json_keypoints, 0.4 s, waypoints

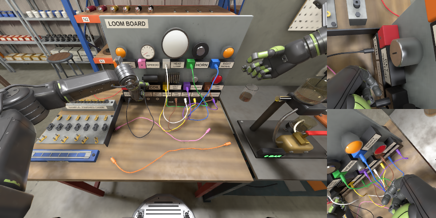R 476 -264 349, 4 96 -27, 50 -25 -83, 11, tips 17 28 106, 18 65 108, 6 43 75, -10 41 66, -22 39 60. L 626 96 133, 64 -59 -49, 0 -64 77, 11, tips 18 -29 107, 17 -65 108, 6 -44 74, -10 -40 68, -22 -39 59. Base. Head 0 47. Camera 103 -1 541, 68 0 -73, 0 -100 0
{"right": {"points": [470.3, -379.7, 381.7, 467.9, -260.2, 362.3, 483.4, -268.2, 336.5], "thumb": [17.1, 28.2, 106.2], "index": [17.7, 65.4, 107.7], "middle": [6.4, 43.4, 74.5], "ring": [-9.9, 40.7, 65.8], "little": [-21.6, 39.3, 59.5]}, "left": {"points": [550.0, 167.2, 192.6, 626.2, 86.0, 145.3, 626.3, 105.8, 121.6], "thumb": [17.6, -28.8, 106.6], "index": [17.5, -65.3, 107.8], "middle": [6.1, -43.9, 74.1], "ring": [-10.3, -40.1, 68.3], "little": [-21.8, -39.1, 59.3]}, "base": [0.0, 0.0, 0.000], "head": [0.000, 0.822]}

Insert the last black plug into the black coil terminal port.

{"right": {"points": [467.9, -376.9, 370.3, 465.4, -257.5, 351.0, 481.0, -265.5, 325.1], "thumb": [17.1, 28.4, 106.1], "index": [17.6, 65.2, 107.7], "middle": [6.4, 44.1, 74.3], "ring": [-10.0, 40.8, 65.0], "little": [-21.6, 39.1, 59.0]}, "left": {"points": [540.2, 169.1, 194.1, 616.5, 87.9, 147.0, 616.6, 107.9, 123.1], "thumb": [17.1, -28.6, 106.8], "index": [17.5, -66.3, 107.8], "middle": [6.0, -44.1, 74.4], "ring": [-10.5, -40.3, 67.1], "little": [-21.6, -39.0, 59.3]}, "head": [0.002, 0.821]}
